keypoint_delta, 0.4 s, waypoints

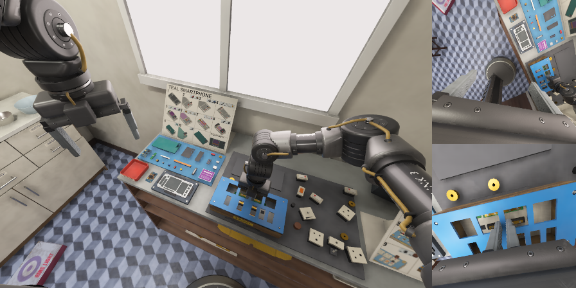R 141 659 331, 0 100 0, 92 0 -39, 10. L -239 269 265, 0 100 0, 91 0 43, 110. Base. Camera 1536, 0 72 69, 100 0 0

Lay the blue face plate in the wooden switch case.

R500511500509500497491500505 L500500500 B500500500
